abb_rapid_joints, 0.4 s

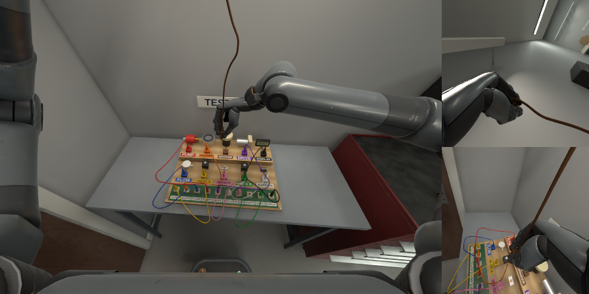R joints 73 70 -61 126 95 -50 33, 487 -6 309, -25 25 -94, 69 72 0, 3, tips 17 36 123, 24 57 124, 6 54 125, -13 40 61. L joints 83 53 -19 108 82 -51 1, 528 -8 754, 62 -59 -52, -2 65 -76, 3, tips 17 -36 123, 24 -54 125, 6 -57 124, -14 -43 56. Torso joints 750. Base. Head 0 49. Camera 129 0 643, 66 0 -75, 0 -100 0
T_ROB_R: MoveAbsJ [73.3,69.5,-61.4,125.8,95.5,-50.2,33.1], vmax, fine, tool0;
T_ROB_R: g_MoveTo 3.3;
T_ROB_R: Set_thumb [17.3,35.8,123.1];
T_ROB_R: Set_index [24.4,57.3,124.2];
T_ROB_R: Set_middle [5.6,53.9,124.8];
T_ROB_R: Set_ring [-13.2,40.0,61.0];
T_ROB_L: MoveAbsJ [83.3,52.5,-18.6,107.7,82.0,-51.4,0.7], vmax, fine, tool0;
T_ROB_L: g_MoveTo 2.6;
T_ROB_L: Set_thumb [16.9,-36.0,123.3];
T_ROB_L: Set_index [24.1,-53.6,125.1];
T_ROB_L: Set_middle [5.6,-56.7,124.3];
T_ROB_L: Set_ring [-13.6,-43.1,56.2];
Set_torso [750.4];
Set_base [0.0,0.0,0.0];
Set_head [0.0,48.6];

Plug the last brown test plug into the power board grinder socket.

T_ROB_R: MoveAbsJ [71.4,70.0,-61.6,123.0,98.5,-48.3,26.7], vmax, fine, tool0;
T_ROB_R: g_MoveTo 0.0;
T_ROB_R: Set_thumb [18.1,50.7,118.0];
T_ROB_R: Set_index [23.9,50.5,121.7];
T_ROB_R: Set_middle [5.6,45.8,120.5];
T_ROB_R: Set_ring [-13.2,41.0,57.5];
T_ROB_L: MoveAbsJ [85.3,55.7,-21.4,107.4,86.2,-63.2,9.7], vmax, fine, tool0;
T_ROB_L: g_MoveTo 0.0;
T_ROB_L: Set_thumb [20.6,-58.0,114.5];
T_ROB_L: Set_index [23.1,-41.7,120.2];
T_ROB_L: Set_middle [5.6,-44.8,118.3];
T_ROB_L: Set_ring [-13.4,-42.6,56.4];
Set_torso [752.2];
